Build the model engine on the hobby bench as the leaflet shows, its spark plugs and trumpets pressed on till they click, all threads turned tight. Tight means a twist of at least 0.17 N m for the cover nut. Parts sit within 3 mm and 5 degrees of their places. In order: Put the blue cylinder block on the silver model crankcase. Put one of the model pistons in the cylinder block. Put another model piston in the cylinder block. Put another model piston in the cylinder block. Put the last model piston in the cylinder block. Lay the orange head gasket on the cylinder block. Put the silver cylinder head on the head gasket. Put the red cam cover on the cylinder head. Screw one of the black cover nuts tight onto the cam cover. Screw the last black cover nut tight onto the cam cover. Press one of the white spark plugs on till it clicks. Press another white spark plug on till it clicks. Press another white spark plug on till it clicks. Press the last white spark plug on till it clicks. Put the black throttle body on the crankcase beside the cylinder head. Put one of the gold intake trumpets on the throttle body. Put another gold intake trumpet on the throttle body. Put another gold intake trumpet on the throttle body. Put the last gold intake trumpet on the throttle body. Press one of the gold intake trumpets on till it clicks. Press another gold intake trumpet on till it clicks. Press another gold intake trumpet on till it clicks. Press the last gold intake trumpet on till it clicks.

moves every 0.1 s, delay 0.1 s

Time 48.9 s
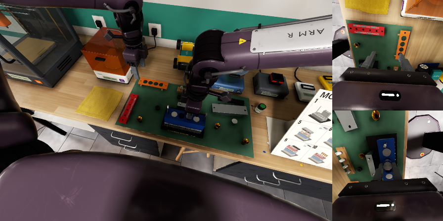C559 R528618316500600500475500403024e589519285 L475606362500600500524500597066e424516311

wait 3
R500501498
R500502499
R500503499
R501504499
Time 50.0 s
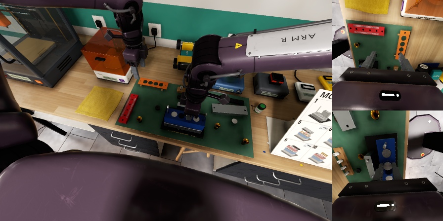C559 R528622316500600500475500403024e588521286 L475606362500600500524500597066e424516311

R501507498
R500505499
R500502499
hold
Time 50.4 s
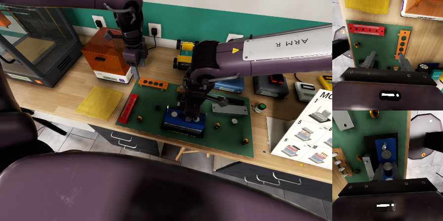C559 R527625316500600500475500403024e588522287 L475606362500600500524500597066e424516311

hold
R501499499500500500510
R501499499500500500508
hold
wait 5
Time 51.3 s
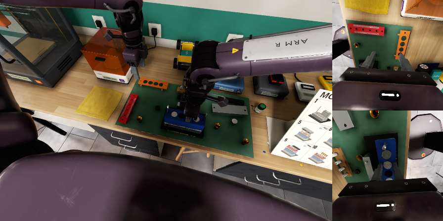C559 R528625316500600500475500403032e588522287 L475606362500600500524500597066e424516311

R501495498
R501488498
R504477499500502500508
R510466500500504500500e509482487
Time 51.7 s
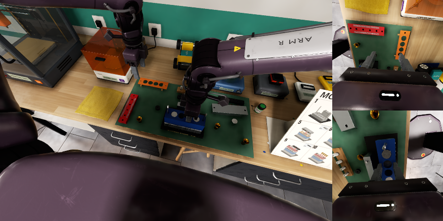C559 R528621315500600500475500403032e589520285 L475606362500600500524500597066e424516311

R522465500500508500500e518482482
R536475500500514500500e527490479
R547487501500518500500e532499478
R551496502500520500500e532504478
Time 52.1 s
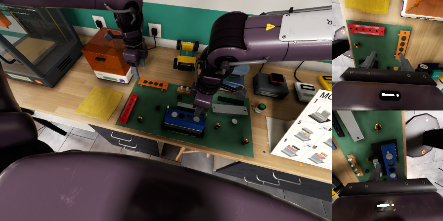C559 R540609316500600500460500408040e601515276 L475607363500600500524500597066e424516312

R552505502500521500500e530509479
R552515502500521500500e528514481
R553525502500521500500e525519484
R553534502500521500500e522522487
